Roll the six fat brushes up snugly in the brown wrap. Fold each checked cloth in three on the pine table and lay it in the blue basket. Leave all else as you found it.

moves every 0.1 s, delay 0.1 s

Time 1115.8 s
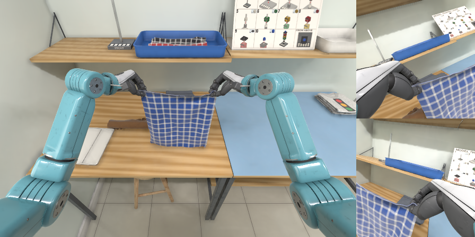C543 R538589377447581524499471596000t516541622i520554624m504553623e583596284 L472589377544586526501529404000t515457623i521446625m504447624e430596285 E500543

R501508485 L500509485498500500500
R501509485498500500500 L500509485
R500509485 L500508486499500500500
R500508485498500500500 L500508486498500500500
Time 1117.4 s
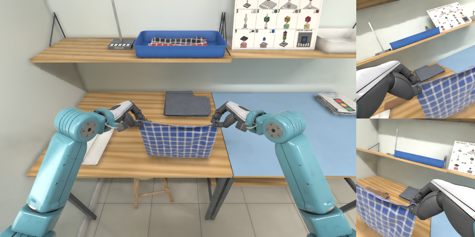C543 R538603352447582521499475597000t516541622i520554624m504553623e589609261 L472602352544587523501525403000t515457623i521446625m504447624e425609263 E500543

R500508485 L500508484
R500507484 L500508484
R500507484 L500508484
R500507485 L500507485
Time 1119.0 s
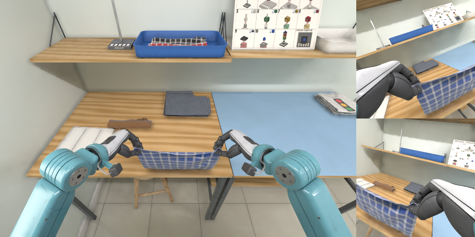C543 R538612332447582521499475597000t516541622i520554624m504553623e592614241 L472612331544587523501525403000t515457623i521446625m504447624e421614242 E500543

hold
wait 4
R500500498 L500500499
R500501496 L500500496
R501501494499500500500 L500501493499500500500
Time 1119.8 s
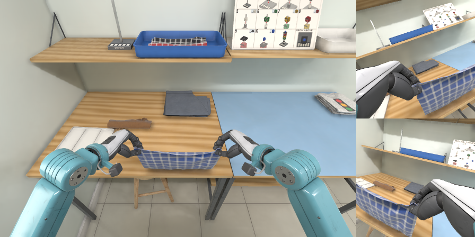C543 R538612331447582521499475597000t516541622i520554624m504553623e592614240 L472612331544587523501525403000t515457623i521446625m504447624e421614241 E500543

R501501491 L500500491
R500500489499500500500 L500500489499500500500
R500500488499500500500 L500501488498500500500
R500501488498500499500 L500501488
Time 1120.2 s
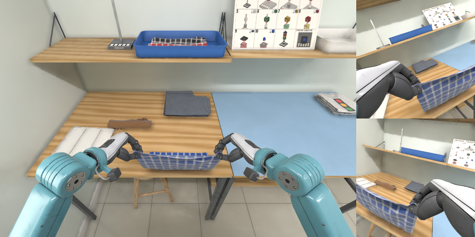C543 R538612327447583519499477597000t516541622i520554624m504553623e593614236 L473612326544587521501523403000t515457623i521446625m504447624e421614238 E500543

R500502488 L500501488499501500500
R500504490499500500500 L500503490499501500500
R501505494 L500505494499500500500
R501507500499500500500 L500507500
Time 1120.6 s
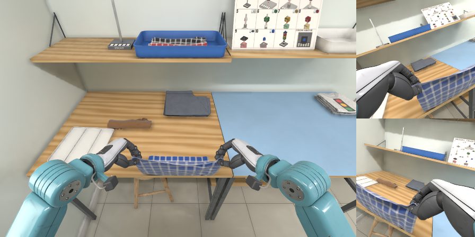C543 R538613323447583518499478598000t516541622i520554624m504553623e593613233 L473613322544588520500522402000t515457623i521446625m504447624e420614235 E500543

R500507505 L500508505
R499505509 L500506508
R500503511 L500503511
R500503512 L500502513499500500500
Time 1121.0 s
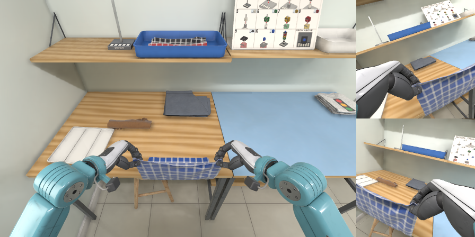C543 R538616325448583518499479598000t516541622i520554624m504553623e593614235 L473616324544588520500522402000t515457623i521446625m504447624e420615236 E500543

R500502513499500500500 L500502513
R500502513 L500502513
R500502513 L500502512
R500502512 L500501512
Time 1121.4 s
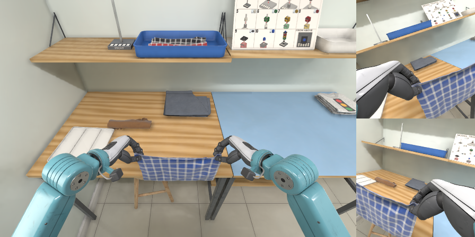C543 R538617331448583517499480598000t516541622i520554624m504553623e592614240 L473617331544588519500521402000t515457623i521446625m504447624e421614241 E500543

R500501512 L500502513499500500500
R500502513499501500500 L500502513
R500503513 L500503512499500500500
R500504512499500500500 L500504512499500500500
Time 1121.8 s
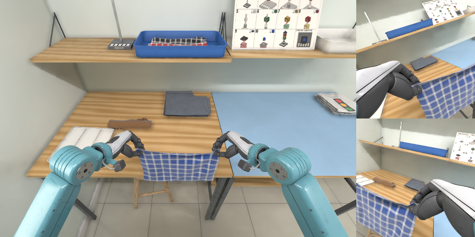C543 R538618337448584516500481598000t516541622i520554624m504553623e591613244 L473618336544588517500519402000t515457623i521446625m504447624e422614246 E500543

R500504512 L500504512499500500500
R500504512499500500500 L500504512499500500500
R500504512498500500500 L499504513499500500500
R500504512 L499504512499500500500
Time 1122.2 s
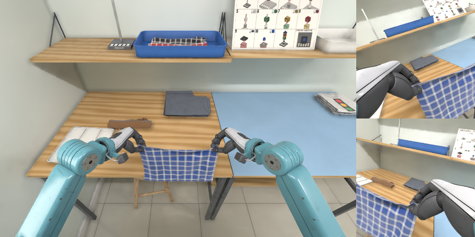C543 R538619341447584515500482598000t516541622i520554624m504553623e590613249 L473619341544589516500518402000t515457623i521446625m504447624e423613250 E500543

R500505512499500500500 L500504512499500500500
R500505512499500500500 L500505512498500500500
R500506512498500500500 L500506512
R500506512 L500507511499500500500
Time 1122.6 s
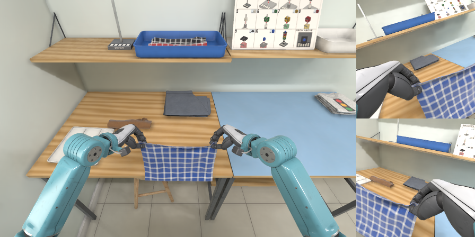C543 R538622347447584512499485599000t516541622i520554624m504553623e589612254 L472622346544589514500515401000t515457623i521446625m504447624e424612255 E500543

R500507511499500500500 L500506511499500500500
R500507510499500499500 L500506511498500500500
R500507510 L500507511
R500506510499501500500 L500506510499499500500
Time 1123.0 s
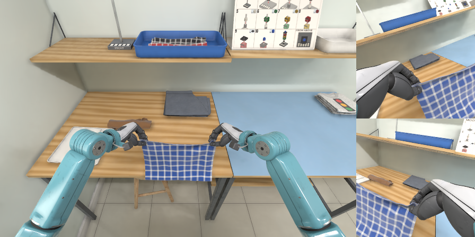C543 R538625351448585511499487599000t516541622i520554624m504553623e588611257 L472625351544589512500513401000t515457623i521446625m504447624e425611258 E500543

R500505509 L500505508
R500504507499500500500 L500504506499500500500
R500502504 L500503504
R500501502
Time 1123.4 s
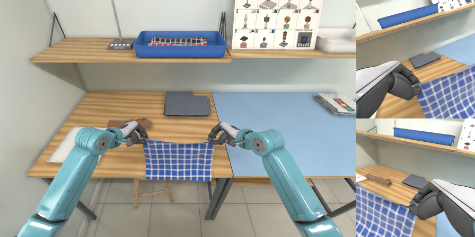C543 R538626354448585510499488599000t516541622i520554624m504553623e587610260 L472626354544589511500512401000t515457623i521446625m504447624e426611261 E500543

L500500501
hold
hold
hold
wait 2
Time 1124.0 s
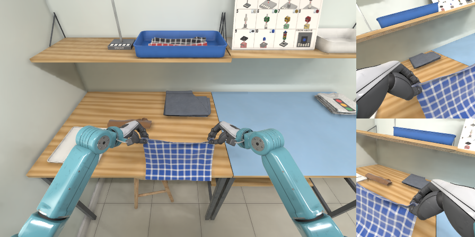C543 R538627354448585510499488599000t516541622i520554624m504553623e587610260 L472627354544589511500512401000t515457623i521446625m504447624e426611261 E500543

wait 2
R500501501 L500501501
R500502503499500500500 L500503502
R500504505 L500504505
R500505507 L500505507
R500507508 L500507508499500500500
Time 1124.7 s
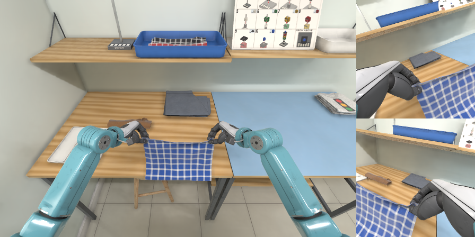C543 R538628356448585509499489599000t516541622i520554624m504553623e586610261 L472628356544589511500512401000t515457623i521446625m504447624e427610262 E500543

R500507509499500500500 L500508509
R500508510 L499508509
R500508510 L499508509
R500508509 L500508510
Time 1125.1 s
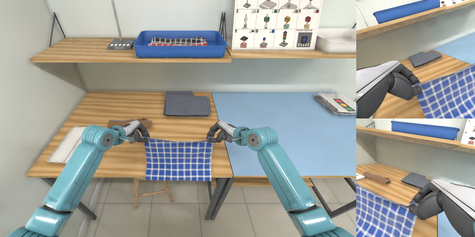C543 R538632361448585508499490599000t516541622i520554624m504553623e585609264 L472632360544589510500511401000t515457623i521446625m504447624e428610264 E500543

R500508509 L500508509
R500508509 L500508509500500501500
R500509508499500500500 L500509508
R500510508 L500510508
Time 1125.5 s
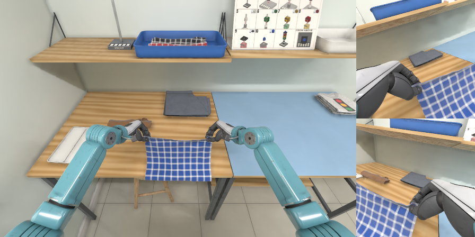C543 R538635364448585508499491600000t516541622i520554624m504553623e583608267 L472635364543590510500511401000t515457623i521446625m504447624e429609267 E500543

R500509508 L500510508
R500509508 L500509508
R500510508 L500509507
R500510507 L500510507
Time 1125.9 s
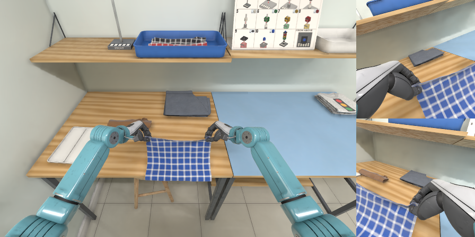C543 R538640368448585507499491600000t516541622i520554624m504553623e582607270 L472640367543590510500511401000t515457623i521446625m504447624e430608269 E500543

R500510507501500500500 L500510507
R500510505502500500500 L500510505501500500500
R500510502503501500500 L500510502502500500500
R501510498503501500500 L500510499503500500500
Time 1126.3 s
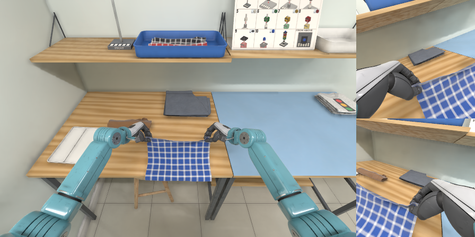C543 R538644370448585510500488599000t516541622i520554624m504553623e581607271 L472644369543590511500512401000t515457623i521446625m504447624e431607270 E500543

R501508496504500500500 L500508496504500500500
R500506494505500500500 L500506494505500500500
R500504493505500500500 L499504493505499500500
R500503492505500500500 L499503493505500500500
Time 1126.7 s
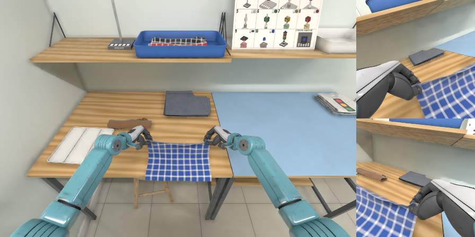C543 R538647367448584516500481598000t516541622i520554624m504553623e581609267 L472647367543588518501519402000t515457623i521446625m504447624e431610266 E500543

R500503493505500500500 L500503492505500500500
R500503493504500500500 L501503492505500500500
R500503492504500500500 L500503493505500500500
R500503493505500500500 L500504493505500500500
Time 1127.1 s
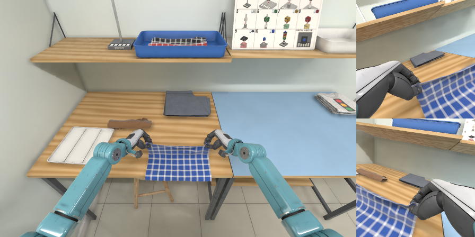C543 R538648365448583521500475597000t516541622i520554624m504553623e582611262 L472648364543587523500526403000t515457623i521446625m504447624e430612260 E500543

R500505493505500500500 L500504492504500499500
R500504493505500500500 L500504492504500500500
R500504492505500500500 L500504493505500500500
R500504492505500500500 L500504493505500500500
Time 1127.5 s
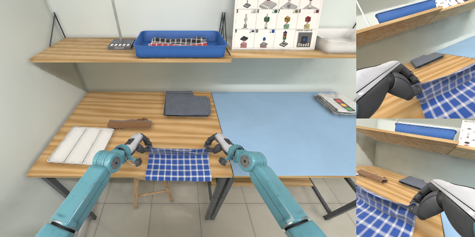C543 R538650361448581528500467594000t516541622i520554624m504553623e583613257 L472650361543585530501533406000t515457623i521446625m504447624e430614255 E500543

R500505492504500500500 L500505492505500500500
R500505493504500500500 L500505493505500500500
R500504493505500501500 L500505493505500500500
R500504493505500501500 L500504493505500500500
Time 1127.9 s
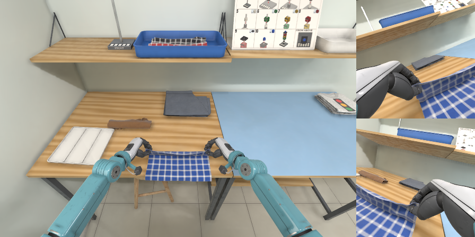C543 R538651359447578533500461592000t516541622i520554624m504553623e585613253 L472652358543583536501540408000t515457623i521446625m504447624e429615251 E500543

R500505492504500500500 L500504492504500500500
R500504493504500500500 L500504493504500500500
R500504494504499500500 L500504494504500500500
R500503496503500500500 L500503496503500500500
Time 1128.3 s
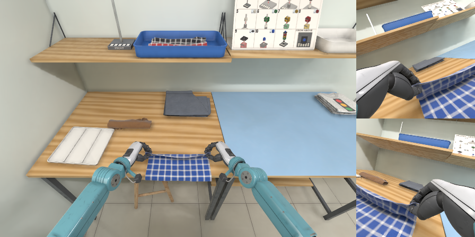C543 R538653356447576538499455589000t516541622i520554624m504553623e587613250 L472653356543580541501545411000t515457623i521446625m504447624e429616247 E500543

R500502498502500500500 L500502497
hold
hold
hold
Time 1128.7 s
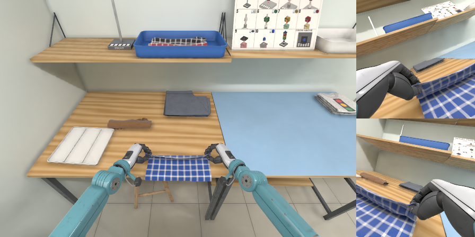C543 R538653356447576539500454589000t516541622i520554624m504553623e588613250 L472653355543580542501546411000t515457623i521446625m504447624e429616246 E500543

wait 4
R500499500 L500500500501500500500
Re496505497
Re495509495 L500500500e500507499
R500499500e495512495 L500499500e500510498
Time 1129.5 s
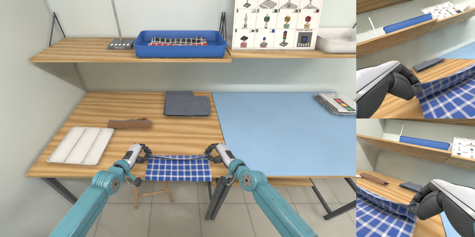C543 R538652355447576539500454589000t516541622i520554624m504553623e587614249 L472652355543580542501547412000t515457623i521446625m504447624e429616246 E500543

Re496514495 Le501512498
Re495517495 Le501515498
Re495520495 L500499500e501518498
Re495522496 Le501520499
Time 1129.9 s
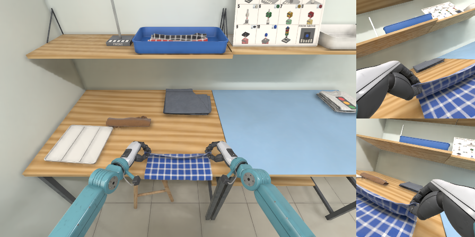C543 R538646354447576538500454589000t516541622i520554624m504553623e585615246 L472646353543580542500547412000t515457623i521446625m504447624e429616243 E500543

R500499500e495523497 Le501521499
Re496523498 L500499500e501522500
Re496523499 Le501522501
Re497523500 Le500522502
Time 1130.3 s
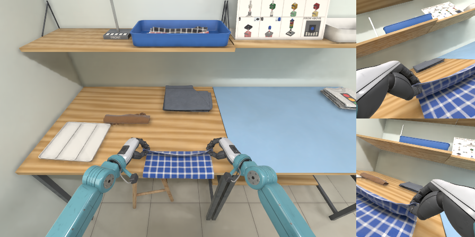C543 R538637351447576538500455589000t516541622i520554624m504553623e583616242 L472637350543580542500546411000t515457623i521446625m504447624e429617240 E500543

Re497523501 Le500522503
Re497523502 Le500522503
R500500500e498522503 Le501521504
Re499520503 L500500500e500519504
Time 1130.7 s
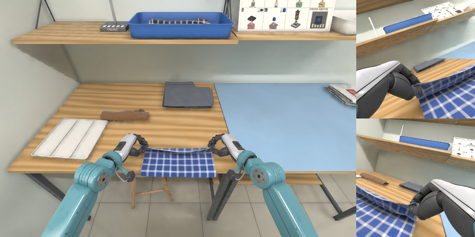C543 R538628348447576538500455589000t516541622i520554624m504553623e582617239 L472628347543580542500547411000t515457623i521446625m504447624e429617238 E500543

Re499517503 L500501500e500517504
Re499514503 Le500514504
R500501500e499511503 Le500511504
Re500509502
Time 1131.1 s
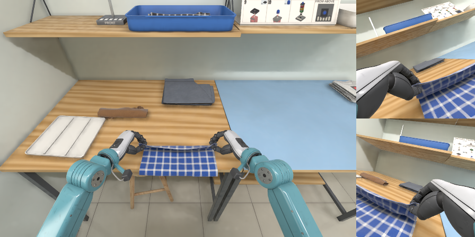C543 R538622345447576539500454589000t516541622i520554624m504553623e581617238 L472622345543580542500546411000t515457623i521446625m504447624e429617237 E500543

hold
hold
hold
hold
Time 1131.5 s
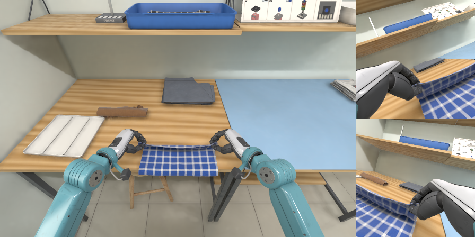C543 R538621345447576539500454589000t516541622i520554624m504553623e581617238 L472621344543580542500547412000t515457623i521446625m504447624e429617237 E500543

hold
hold
R500501499501500500500 L500502499
R500502498 L500502498501500500500
R500503497502500500500 L500503497502500500500
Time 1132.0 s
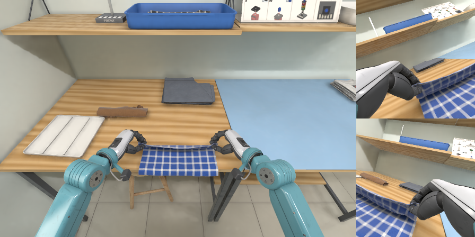C543 R538621344447575539500453588000t516541622i520554624m504553623e582617237 L472621344543579543500547412000t515457623i521446625m504447624e429617237 E500543

R500503496504500500500 L500503495503500500500
R500504495504500500500 L500504494504500500500
R500504494504500500500 L500505494505500500500
R500505493505500500500 L500505494505500500500
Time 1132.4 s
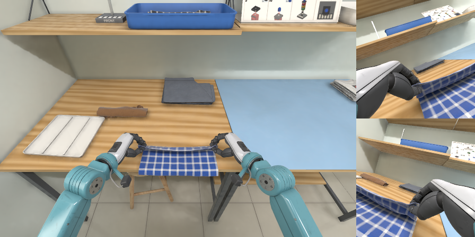C543 R538622343447573543500449586000t516541622i520554624m504553623e583617233 L472623342543577547500552415000t515457623i521446625m504447624e429617232 E500543

R500505493505500500500 L500505493504500500500
R500505494505500500500 L500505493504500500500
R500505494504500500500 L500505494505500500500
R500505494504500500500 L500505494505500500500
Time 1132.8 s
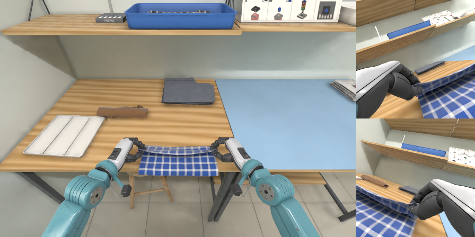C543 R538624340447570548500443582000t516541622i520554624m504553623e585616229 L472624339543574552500558418000t515457623i521446625m504447624e429617227 E500543

R500505494505500500500 L500505494505500500500
R500505493505500500500 L501506493504500500500
R500505493505500500500 L501505493504500500500
R500505494504500500500 L500505494505500500500
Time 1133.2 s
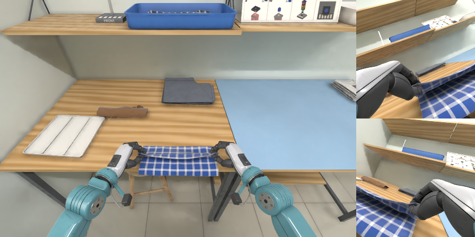C543 R538626337448566554500436577000t516541622i520554624m504553623e587615225 L472627336543570558500564423000t515457623i521446625m504447624e428616223 E500543

R499505494504500500500 L500505494505500500500
R500505494505500500500 L500505494504500500500
R500505494505500500500 L500505494504500500500
R500505494505500500500 L500505494505500500500
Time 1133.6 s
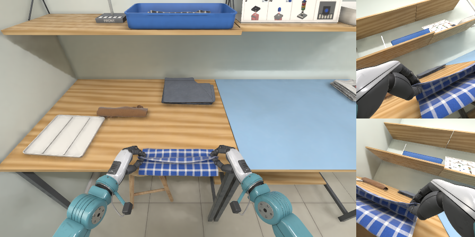C543 R538628335448562559500431572000t516541622i520554624m504553623e591614223 L472629334543565562501569427000t515457623i521446625m504447624e427616220 E500543

R500505494505500500500 L500505494505501500500
R500505494504500500500 L500505494504501500500
R500505494504500500500 L500505494504500499500
R500505493505500500500 L500505493504500499500
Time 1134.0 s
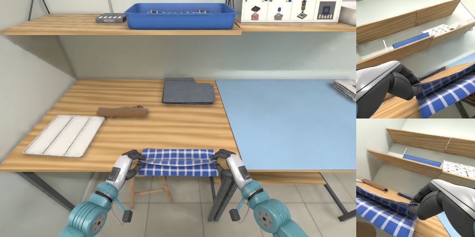C543 R538630333448558562500427568000t516541622i520554624m504553623e594613222 L472630332543562566500573432000t515457623i521446625m504447624e426615217 E500543

R500505493505500500500 L500505493504500500500
R500505494504500500500 L500504495504500500500
R500505495503499500500 L500503496504500500500
R500503497503499500500 L500503497503500500500
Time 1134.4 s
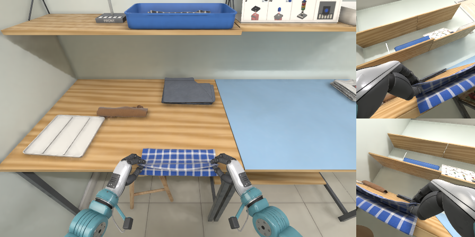C543 R538632330447554566499422563000t516541622i520554624m504553623e597611222 L472632329543557570501577436000t515457623i521446625m504447624e425614215 E500543

R500502498502500500500 L501503497
L500502499501500500500
L500500500
hold
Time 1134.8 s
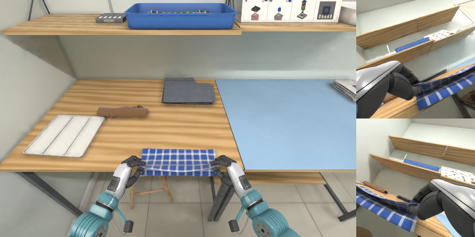C543 R538632329447553566499422562000t516541622i520554624m504553623e598611222 L472632329543556571501578438000t515457623i521446625m504447624e425614215 E500543

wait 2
R500499499501500500500t501507498i500494498 L500500499501500501500t501492497i499507497
R500499498502500501500t500501500i500499500m500503501 L500500498502500501500t501498499i499503498m500499500
R500500498503500501500t500493502i501506501m500508502 L500500497503500500500t500509501i500494500m500492501
R500501498503500500500t500493502m500507502 L500500498503500500500t500508501i500496500m500495501
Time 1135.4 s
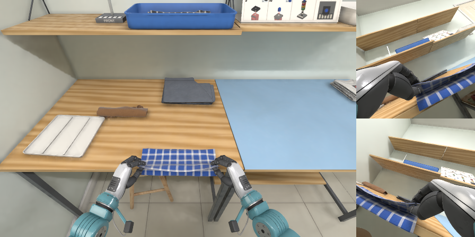C543 R538632329447551568500420560001t515540623i521556625m504556624e598611222 L472632328543554572500580440000t515459623i521445625m504444624e425614214 E500543

R500501498503500500500t500487501i500511501m500510501 L500501498503500500500t500513502i500490501m500491501
R500500498503500500500t500496500i500503500m500502500 L500500498503500500500t500506501i500496500m500497500
R501500497503501499500t500494500i500505500m500506500 L499500497502499501500t500507500i500493500m500494500
R502500495502502499500t500498500i500501500m500502500 L498500495502499501500t500502500i500499500m500498500
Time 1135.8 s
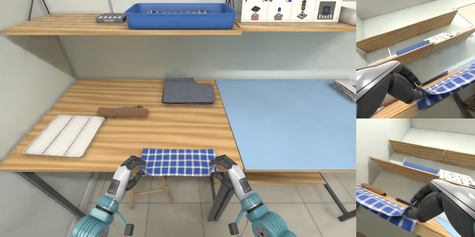C543 R538632328448548570500417556017t515531624i521563625m504563625e599610222 L472632327542552574500582443018t515470624i521437625m504437625e425614213 E500543

R502500493502502499500t500496500i500504500m500504500 L498500494503498501500t500504500i500496500m500495500
R502500494503502498500 L498500494503498501500m500497500
R502501494503502498500t500497500i500503500m500503500 L499501494503498501500t500503500i500497500m500497500
R502501494503502499500t500497500i500502500 L498501493503498501500t500503500i500498500m500498500
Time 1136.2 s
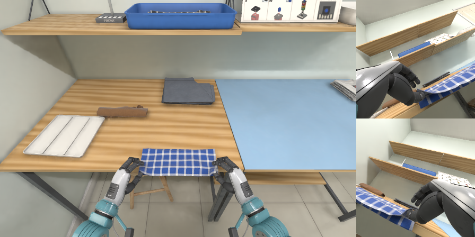C543 R539632325451547574500415553025t515527624i521567625m504567625e598610218 L471632325540549578500584446025t515473624i521433625m504433625e427614210 E500543

R502500492503503499500i500502500m500502500 L498501492502498502500i500498500m500498500
R502501490502504498500t500497500i500503500m500502500 L498501491502497502500t500503500i500497500m500498500
R501501490502504497500i500502500m500502500 L498501490503497502500
R501502490503504497500t500498500i500502500m500502500 L498501490503497502500t501502500i500498500m500498500
